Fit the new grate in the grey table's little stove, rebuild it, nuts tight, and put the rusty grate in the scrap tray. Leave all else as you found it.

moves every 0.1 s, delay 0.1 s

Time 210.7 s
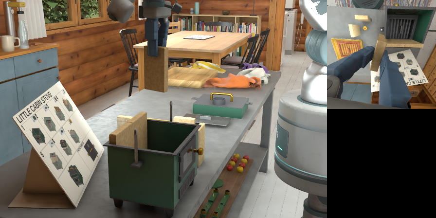C517 R494552554498600501447500415019e585457562

R506531479499489500500
R503529493499496500500
R502520499
R501508500500499500500
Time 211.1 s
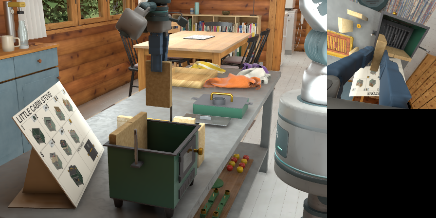C517 R496562543499600500464500407019e583458557

hold
hold
hold
hold
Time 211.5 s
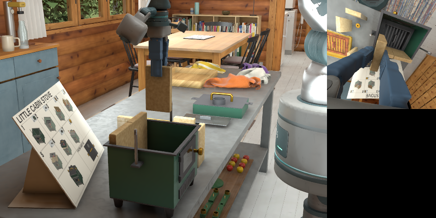C517 R496565543499600500465500406019e582459557

hold
R502500502
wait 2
R501499501
hold
R501499501
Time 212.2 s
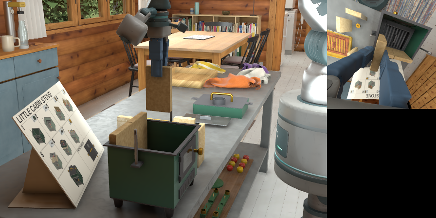C517 R496565543499600500465500406019e582459557

R501500501
R501508501
R501517501
R501521501
R501518501
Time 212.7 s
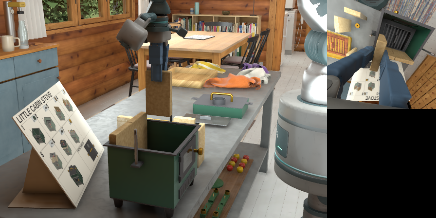C517 R496569544499600500465500406019e580460557

R501518500
R502522501
R500531502
R500539503501501500500
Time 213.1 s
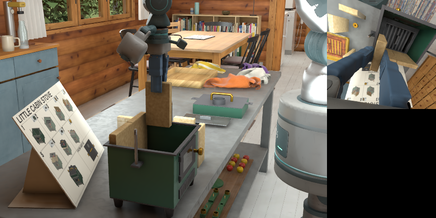C517 R496578544499600500465500406019e577462557

R500542504501501499500
R500539504501500499500
R501532504
R502526503
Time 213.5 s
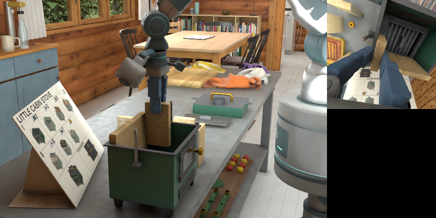C517 R495595545500600501465501406019e568468556

R503518502500500501500
R502514502
hold
R502502502
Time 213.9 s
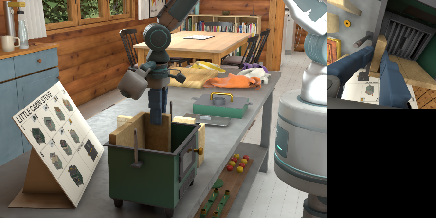C517 R495602545498600500465500406019e564471555

hold
R502501502500501500500
hold
hold
R502502502500501500517
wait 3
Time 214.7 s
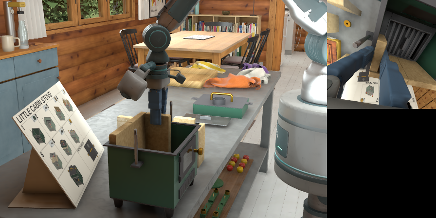C517 R495602545499600500465500406021e564472555

hold
hold
R502496501
R501486499
R501469498
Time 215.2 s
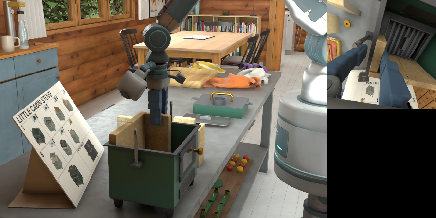C517 R495602545499600500465500406036e564472555

R501451498
R503448504
R507458514
R513475530
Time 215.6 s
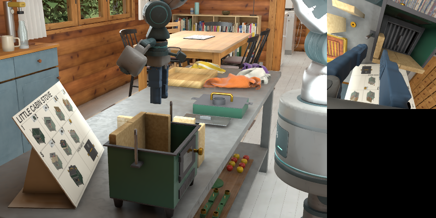C517 R496583545498600500464500407036e572465556

R521489547
R527498560
R529503565
R529513566
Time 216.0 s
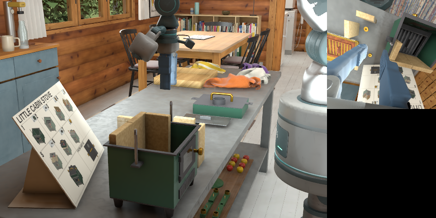C517 R504579564498600500464499407036e581459564

R530529566
R528548561
R524562552
R517563536
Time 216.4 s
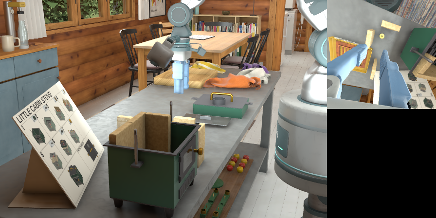C517 R515592589499600499465499407036e582459575

R510553519502499500500
R504536506
R502521501
R501509500
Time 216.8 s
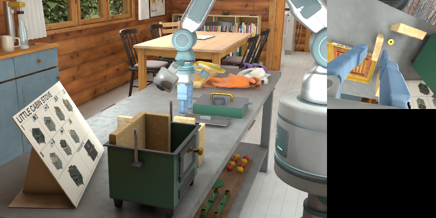C517 R519611597499600500465500406036e571467582

hold
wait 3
R500501499
R500501498
hold
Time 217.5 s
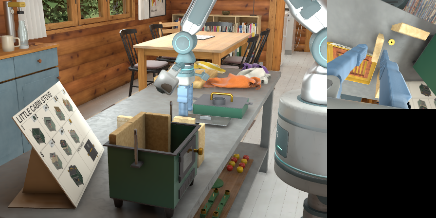C517 R519612597499600501465500406036e570468583

hold
hold
R501516499
R500530499
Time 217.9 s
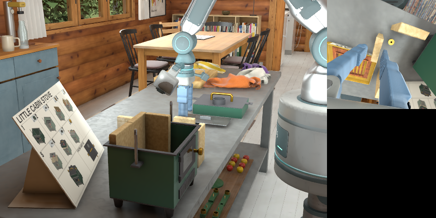C517 R519612597499600501465501406036e569468583

R501530501
R501516503
R503505502
hold
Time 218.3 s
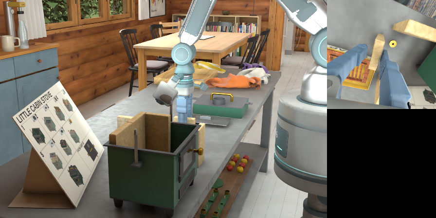C517 R518622597499600501465500406036e563474585

R501501500
R500501500500501500464
hold
R501501499500500500500
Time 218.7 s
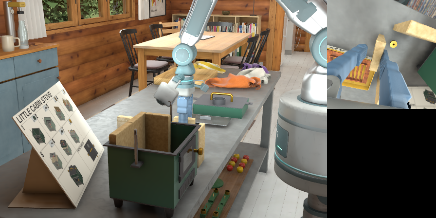C517 R519622597499600501465500406036e563474585

hold
hold
hold
R501499499
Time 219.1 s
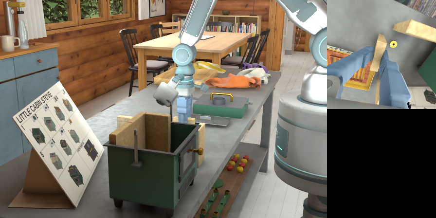C517 R519622597499600501465501406020e563475585

R501494499
R501487500
R501482500
R501481500
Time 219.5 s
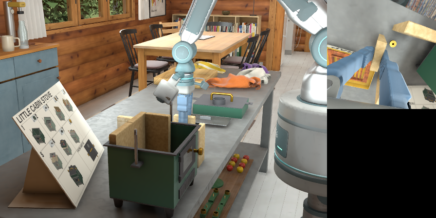C517 R519619597499600501465500406019e565473585

R501488499
R500494499
hold
hold
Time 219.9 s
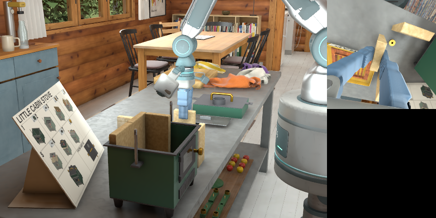C517 R519615597499600501465500406019e568470584

hold
R501489500
R501477500
R501457499
R501442496
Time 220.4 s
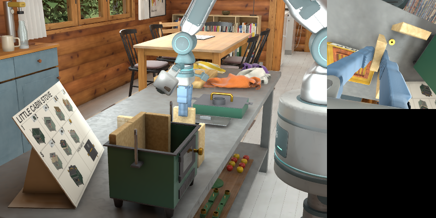C517 R519611597499600501465500406019e571468583

R499431484
R498428469
R498428450
R497429436
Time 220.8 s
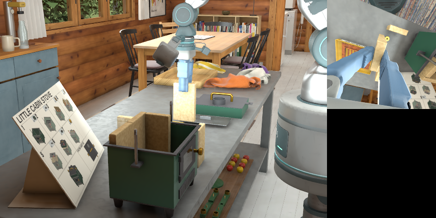C517 R518585592499600501465500406019e587456576

R497433428
R496439427
R497457427498500501500
R497476429
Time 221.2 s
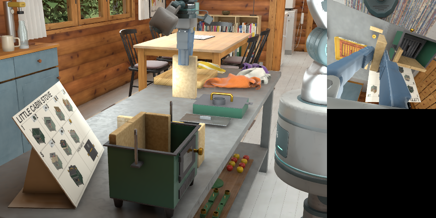C517 R517558565499600502465501407019e601450565

R498498437
R498513449
R499526469
R500530486
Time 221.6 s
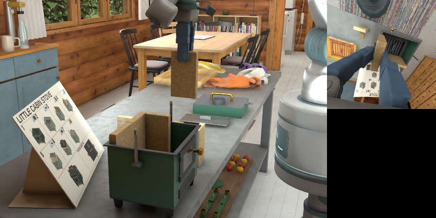C517 R515555540498600501464500407019e600451559

R501524497
R502514500
R502505500
hold
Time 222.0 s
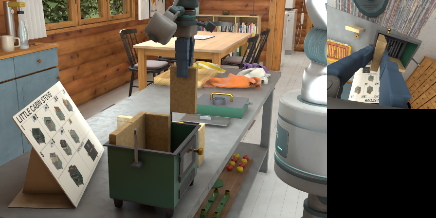C517 R515564536498600500465499407019e596452557

hold
hold
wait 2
R502499502
hold
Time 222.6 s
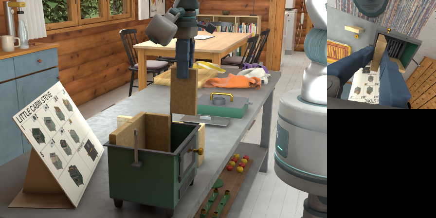C517 R515565536498600500465499406019e596452556

hold
hold
R501509501
R500518502
R499521502
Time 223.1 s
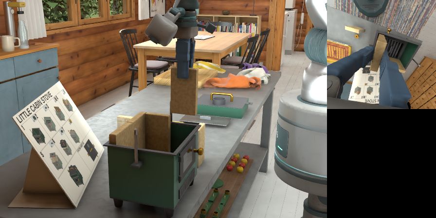C517 R515565536498600500465499406019e595453557

R497518502
R498519502
R500522502
R502531502501500500500
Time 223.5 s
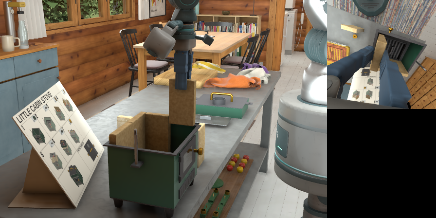C517 R513574537498600500465499406019e590455556

R503538503
R504542503502500499500
R503539503
R503532503
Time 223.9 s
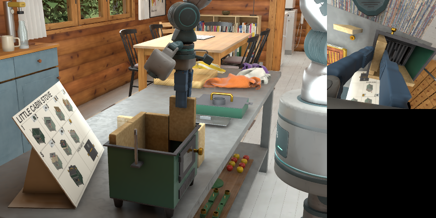C517 R514589538499600501465500406019e582459553

R503526503500500500500
R502519503500500500500
R502514502500500500500
R502507502
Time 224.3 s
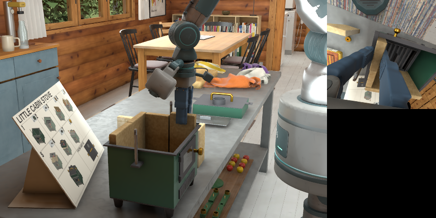C517 R514600538498600500465500406019e575464552

hold
R502501502
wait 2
R502502502500501500517
hold
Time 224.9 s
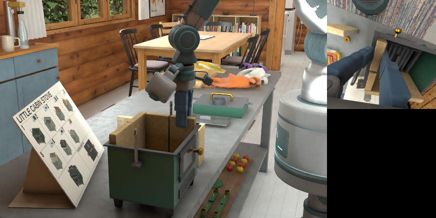C517 R514602538498600500465499406019e574464552

hold
hold
R502496501
R501487500
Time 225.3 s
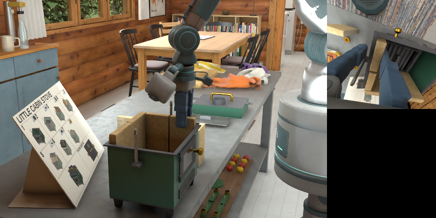C517 R514602538498600500465500406036e574465552

R499470500
R498453503
R491449513
R480458527
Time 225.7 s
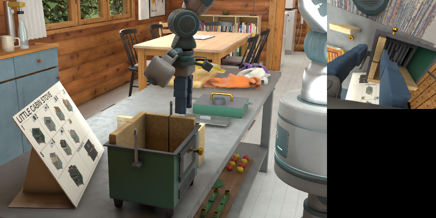C517 R513588538498600500465499406036e580460553

R469475541
R461489550
R459498555
R458501556500499500500
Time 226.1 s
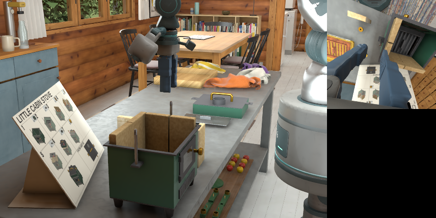C517 R500579555499600500465499406036e581459560

R458502557
R458504557
R458515556
R458532556
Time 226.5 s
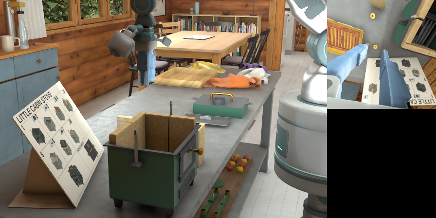C517 R484579578499600499465499406036e569467570

R461550551
R467562544
R478561530
R489551515502500501500
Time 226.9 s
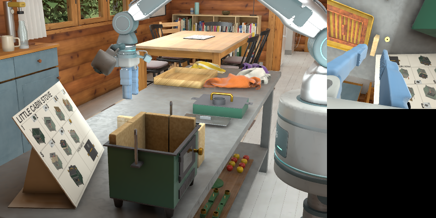C517 R469599598500600499465499406036e552485581

R497535504
R501520499
R501510499
hold
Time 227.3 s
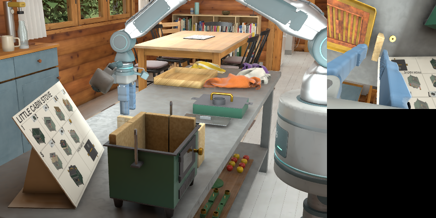C517 R467611600499600501465500406036e546495584

hold
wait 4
R501500499
R501500498
hold
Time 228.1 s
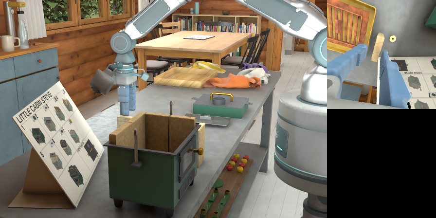C517 R467612600499600501465500406036e546495583

hold
hold
R501514500
R501525500
R502526501
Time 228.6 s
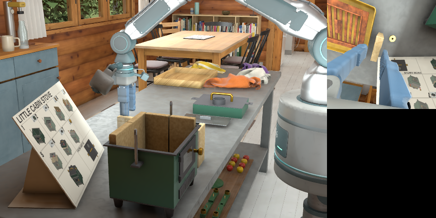C517 R467613600499600501465500406036e545496583

R502515503
hold
R502502501
hold
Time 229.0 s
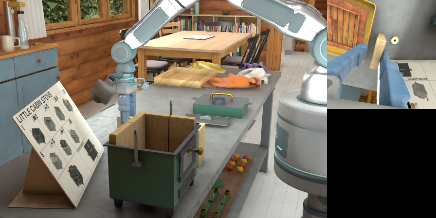C517 R467621600499600501465500406036e543500584

R501501499500501500464
hold
hold
hold
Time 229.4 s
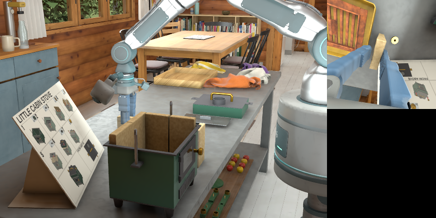C517 R467621600499600501464500407019e543500584

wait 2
R501499500
R501493500
R501487500
R501481499
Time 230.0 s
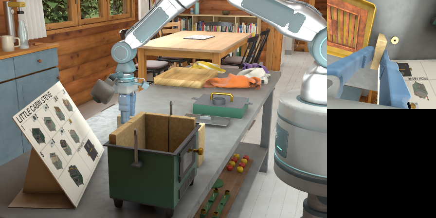C517 R467620601499600501465500406019e544500584

R501482499
R500486499
hold
hold
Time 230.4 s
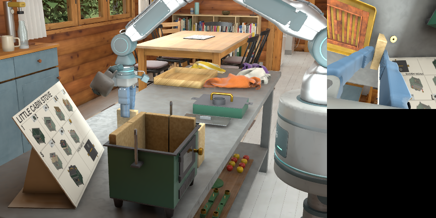C517 R467614600499600501465500407019e546496584

hold
hold
R502489500
R502477499
R501458498
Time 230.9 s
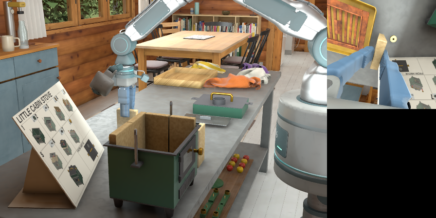C517 R467613600499600501465500407019e546496584

R502444494
R502433482
R505431466500499500500
R507430448
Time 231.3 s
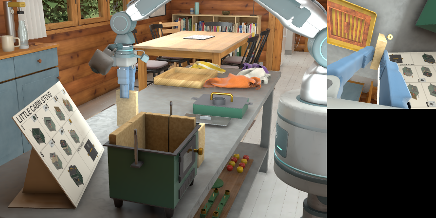C517 R468592598499600501464500407019e553485581

R509432436
R510441430499500500500
R510455429
R510473430
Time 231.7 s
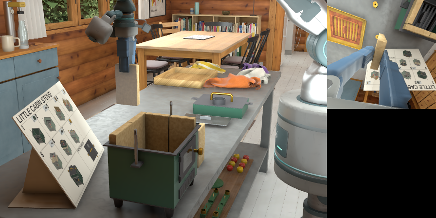C517 R470566575499600501465500406019e562473570

R510488430
R511498430
R511500430
R510500431
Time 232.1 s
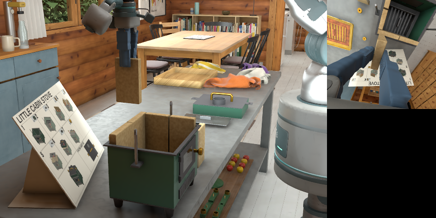C517 R474559547499600500465500406019e566470558

R510499431499500500500
R510500432
R510499434
R509499443
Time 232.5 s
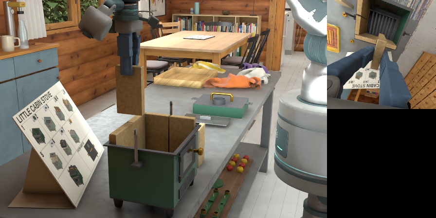C517 R477559518499600500465499406019e566472546

R507500456
R504505475
R503511490
R502511499499500500500
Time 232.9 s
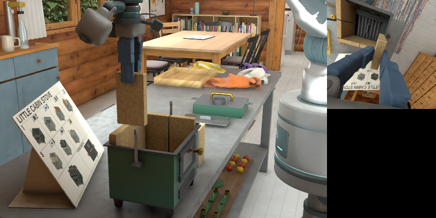C517 R479560499499600500465499406019e566475537

R502507502
R501502502
hold
R501499501
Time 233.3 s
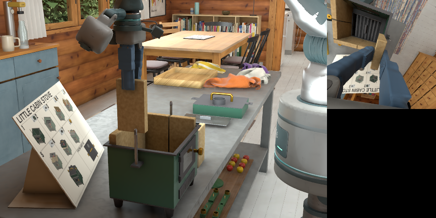C517 R479563499499600499465498406019e565476537

hold
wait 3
R502499503
hold
hold
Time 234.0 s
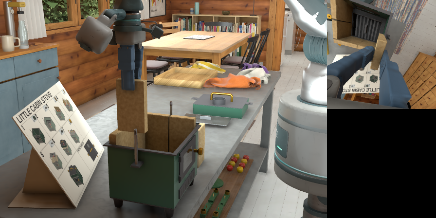C517 R479564499499600499465498406019e565476537

hold
R502508501
R502517501
R502521501
